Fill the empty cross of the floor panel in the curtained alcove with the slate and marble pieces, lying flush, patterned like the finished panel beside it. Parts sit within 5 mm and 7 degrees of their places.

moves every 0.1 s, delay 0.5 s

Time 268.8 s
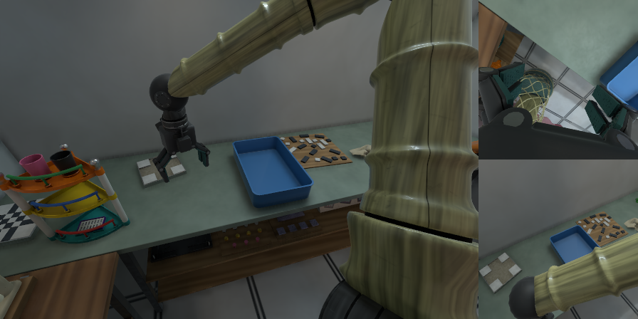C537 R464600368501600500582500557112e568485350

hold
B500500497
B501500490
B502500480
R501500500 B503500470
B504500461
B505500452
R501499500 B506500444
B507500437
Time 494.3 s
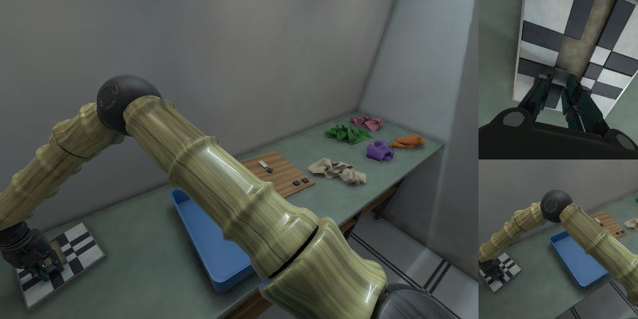C537 R356667328500600500564500577025e453540344

hold
hold
R500500500500500500510
R500499500500500500503
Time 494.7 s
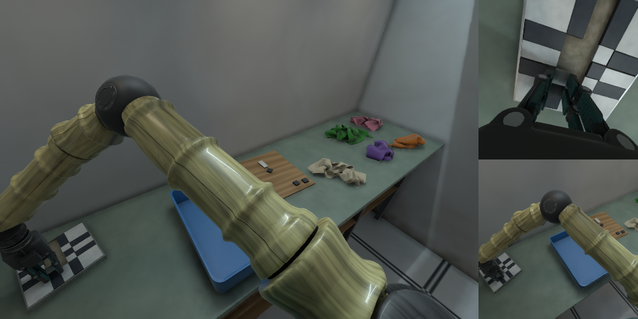C537 R356668327500600500564500577025e452540344

hold
R500498500
R500496500500500500507
R500491500
R502486501
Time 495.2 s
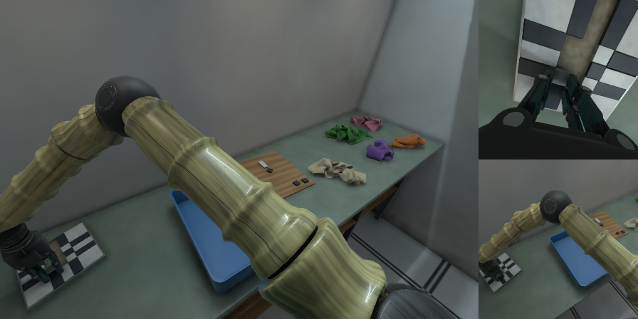C537 R356668327500600500564500577033e452540344

R506478504500501500500
R512471508500502500500
R522467517500502500500e527474514
R532468525500502500500e535473520
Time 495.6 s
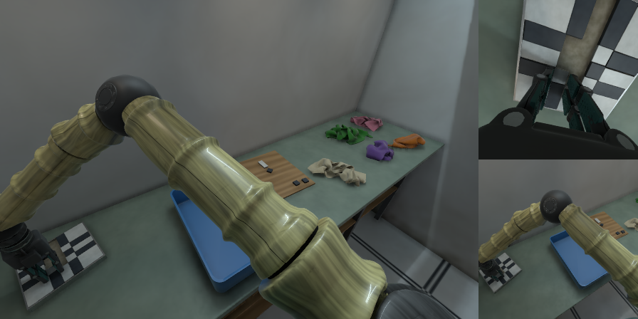C537 R356666327500600500564500577034e453539343

R538473531e539474521
R541478533499502500500e541477521
R543484533499502499500e541482521
R544487534500502499500e541484520
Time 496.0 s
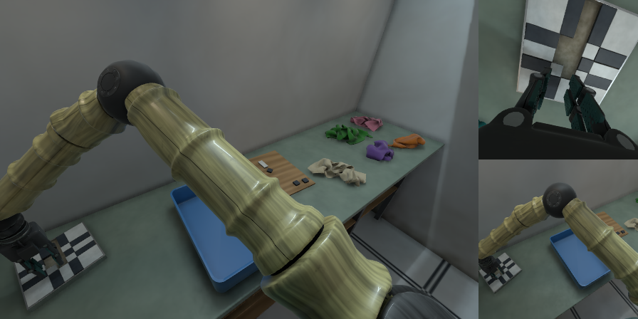C537 R358658329500600500565500576035e457532344

R544491535500502499500e541487519
R544493535500502499500e541489518
R544494535500502500500e542491517
R544496535500502500500e542493516
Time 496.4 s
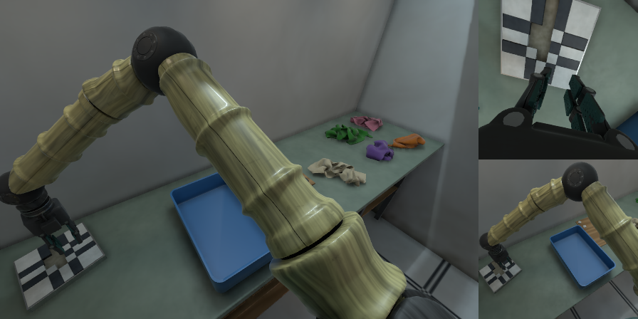C537 R373646341499600500567500574035e473521353

R545497535500502499500e541495515
R545498535500502499500e541496514
R544499535500502499500e541498513
R544499535500502499500e541499511
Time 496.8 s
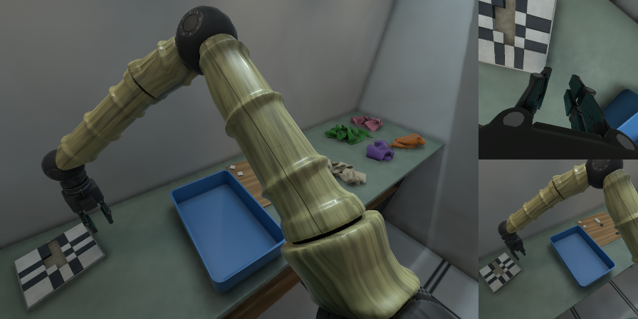C537 R395641358500600500570500572035e496514363

R544499535501502499500e541500510
R544500535501503500500e542501509
R545500535e541502508
R545499535500502499500e541503507
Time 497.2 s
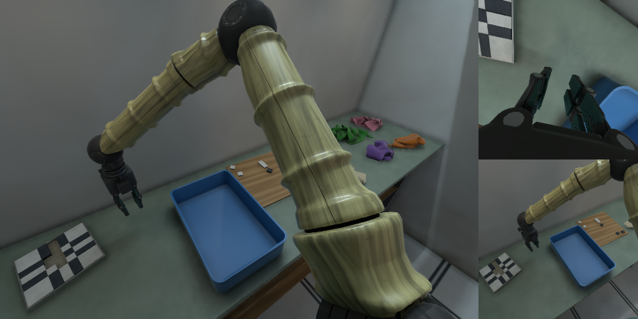C537 R415640374500600500572501570035e515512370

R544499535500502499500e539505506
R543500534500502499500e539506504
R544500534500502500500e539506503
R545500535500502500500e538507502
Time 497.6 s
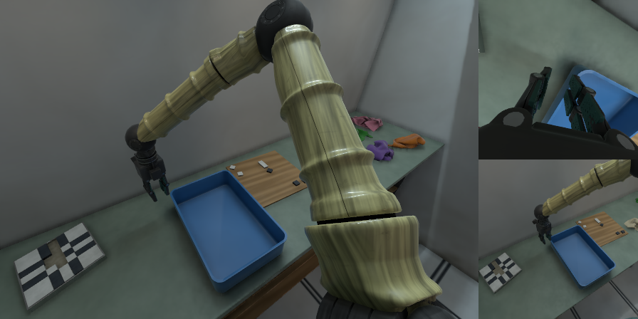C537 R434640389499600500574500567035e534512374

R544500535501502499500e537508501
R544500535501502499500e535509501
R543499535500502500500e534509500
R544499534500502500500e533510499
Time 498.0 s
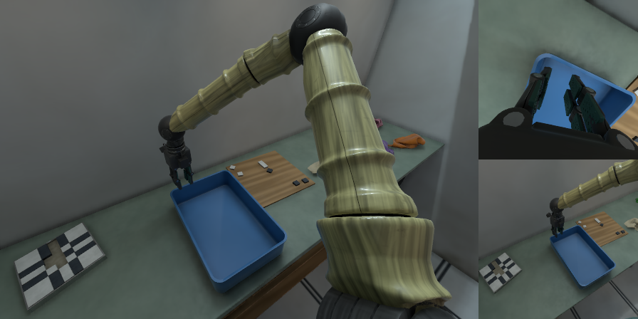C537 R451640402500600500576500565035e547514376

R544500534501502499500e531510498
R544500534501503499500e529511498
R544500534e527511498
R544500534500502499500e525512498
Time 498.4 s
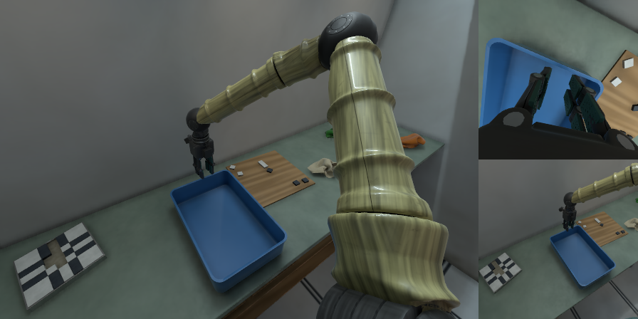C537 R473640419500600500578500563035e568519376

R544501534500502499500e522513499
R543504534500502500500e520514499
R543507534501502500500e517514500
R543511534501502499500e514517502
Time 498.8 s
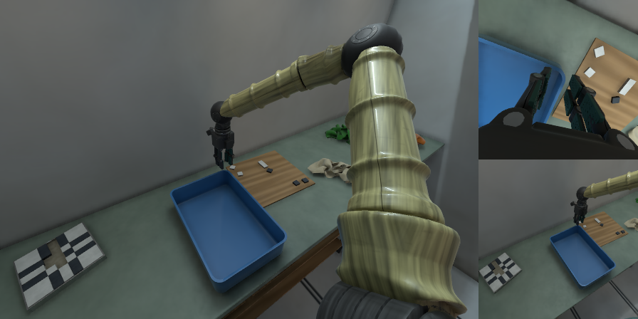C537 R492640435500600500580500560035e581524376

R541516532501502499500e511519504
R539522530501502500500e507521506
R533529526501502500500e503522507
R526534521501502499500e498522508
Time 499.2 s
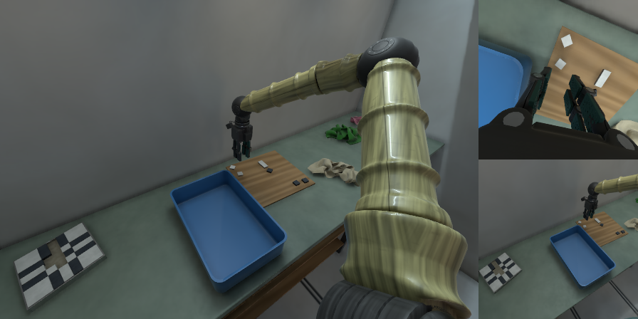C537 R509641448500600499582501558035e588529375

R517534513501502499500
R508529507
R502521502
R500514500500501500500
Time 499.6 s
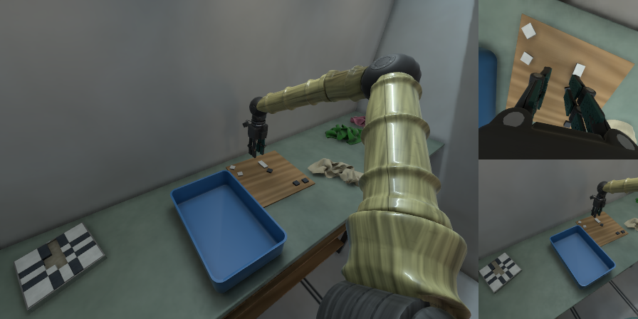C537 R529650464499600500583501555035e594540378

R499508499
R499504499
R500501500
hold
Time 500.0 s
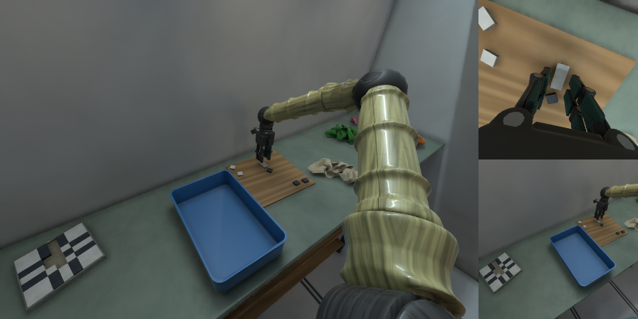C537 R536664469500600500585500553035e591547380

R499499499
hold
hold
hold
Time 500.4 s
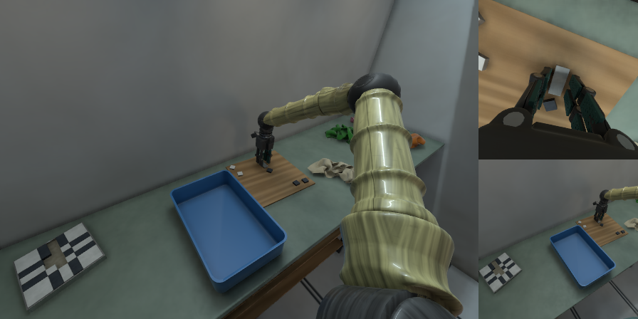C537 R536667469500600499585500553035e590548381

hold
R499498499
hold
hold
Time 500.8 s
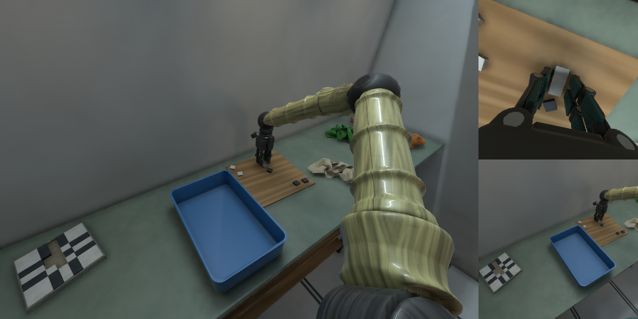C537 R536667469500600500585500553035e590548381

hold
R500502499
R500505499
R500506499
R500506500
R500504500
R499502499
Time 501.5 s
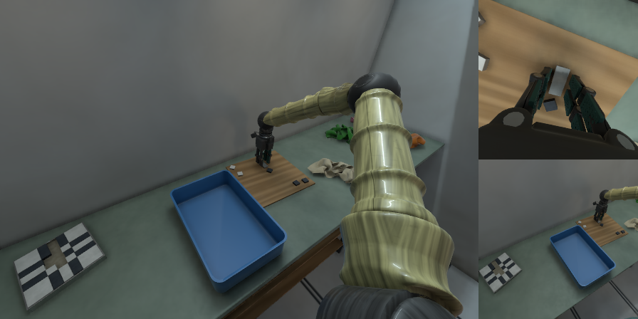C537 R536668469500600500585500553035e590548381

hold
R499499499501500500485
R500499500
R500500500
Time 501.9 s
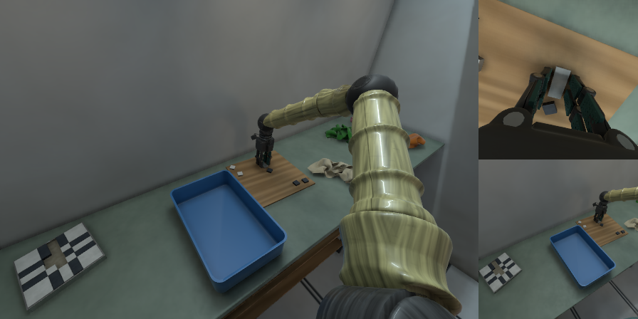C537 R536670469500600499585500553035e590549382

hold
hold
hold
R500494499e503501500
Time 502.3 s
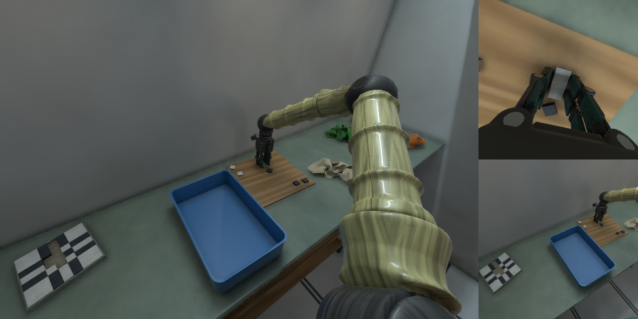C537 R536670469500600500585500553025e590549382

R499486499
R497475498
R494466495499499500500
R485459490499498500500
R475457485500498499500e501478492
R466462480500498499500
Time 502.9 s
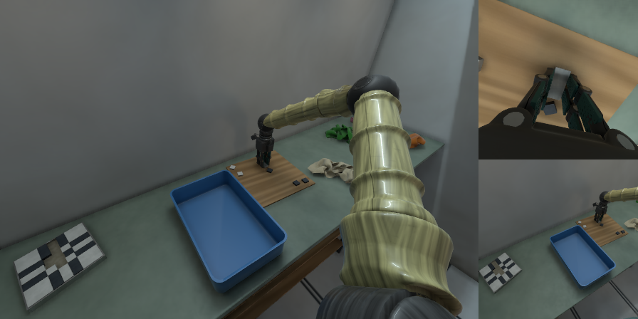C537 R536669469500600500585500553025e591549381

R460470476500498500500
R457478474499498500500
R456484473499498500500e484484500
R454489472500498500500e483487501
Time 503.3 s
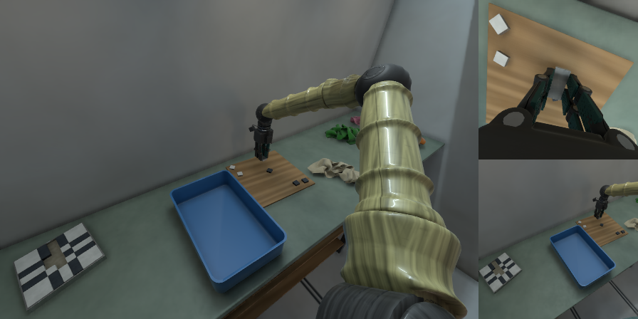C537 R530652465500600500584500554025e592540378

R453492472500498500500e479487501
R452494471500498501500e475488502
R453496471499498501500e474489502
R454498471499498500500e472491503
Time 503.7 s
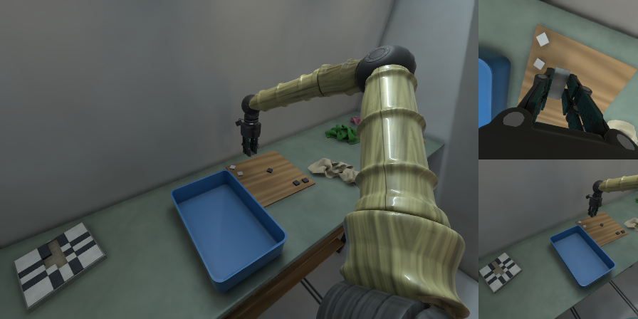C537 R512642455501600500582500557025e587531377

R453499472500498500500e470492503
R452500471500498501500
R453499471500498501500
R453499471500498500500e466493501
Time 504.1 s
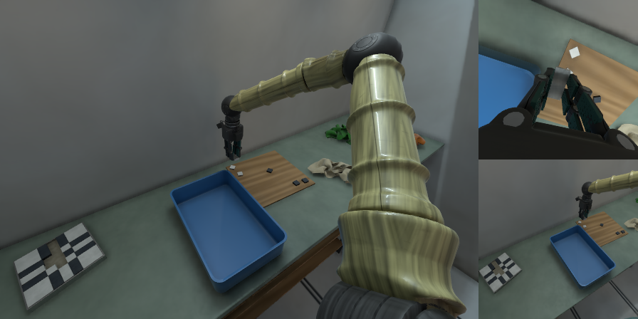C537 R494640444500600500581499559025e579527377

R453499472500498500500e466496501
R453500472e464496500
R454500472500498501500e464495498
R453499471500497501500e463496498
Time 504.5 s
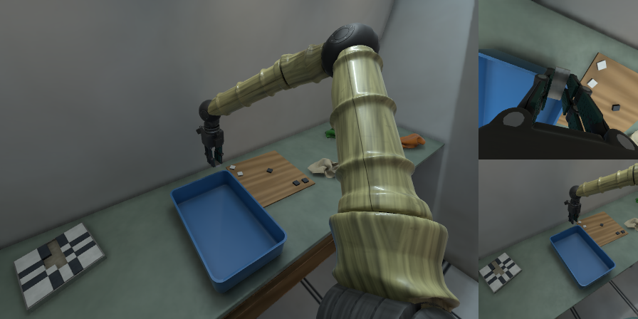C537 R474640432500600500579500561025e566522378

R453499471e462497497
R453499471500498500500e461498496
R453500472500498500500e461500495
R453499472499498501500e461501494
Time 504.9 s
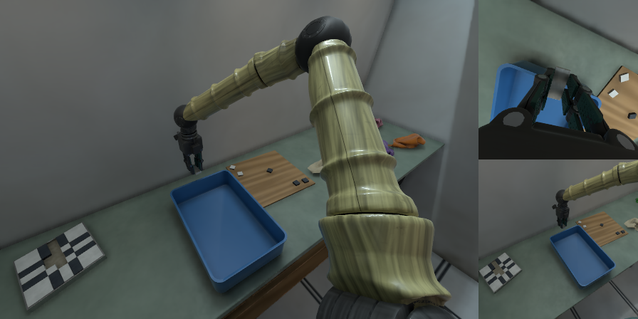C537 R451640418500600500577499564025e546519378

R454500471499498501500e461501493
R454499472500498500500e461502491
R453499472500498500500e460503490
R453500471500498501500e461504489
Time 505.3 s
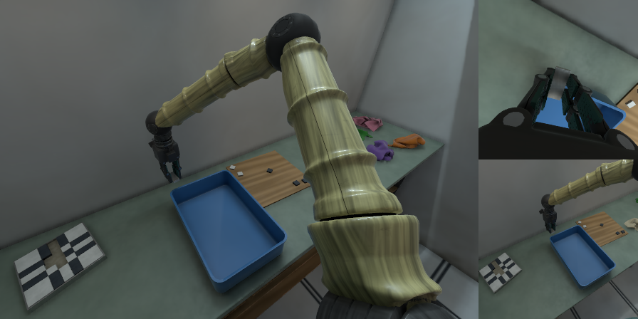C537 R431640406501600500575499566025e528518376

R453500471500498501500e461505489
R454500471500498500500e461507488
R454501472500498500500e461508486
R453503472500498501500e461511485
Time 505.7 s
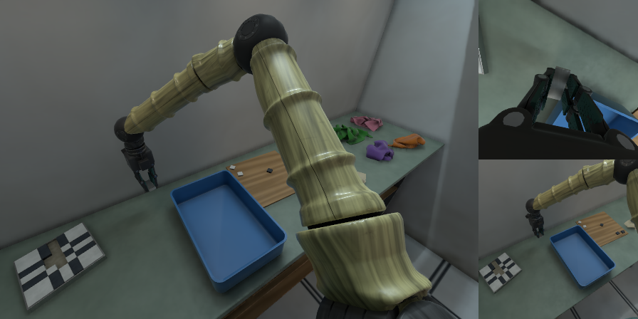C537 R410639393501600500573500569025e511519372

R453504472501498501500e461512484
R454505471501498501500e461514484
R454506472500498501500e461515482
R454509472500498500500e461519481
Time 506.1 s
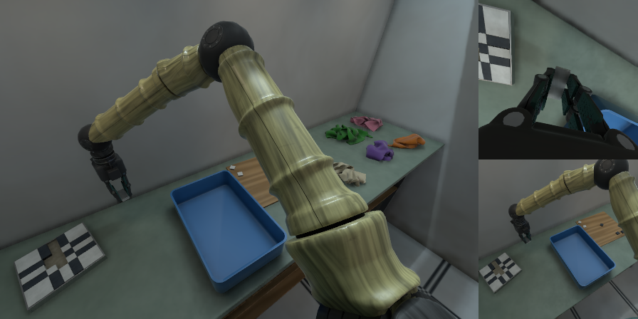C537 R393640382501600499571500570025e497521368

R455511472500498500500e462521480
R456515473500498501500e462524479
R457518474500498501500e463527478
R461523476e465530479
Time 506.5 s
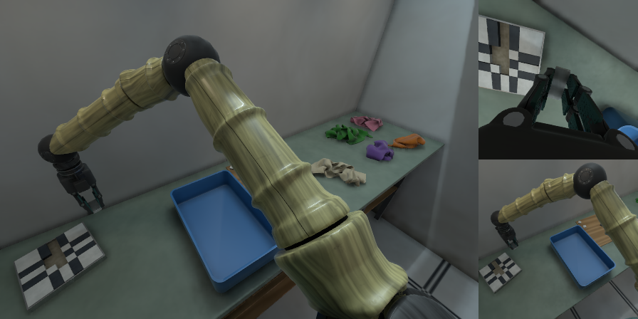C537 R372642370500600500569500572025e480526361

R466528480501498501500e470531481
R476529486e478529487
R486527492
R494521497500499501500
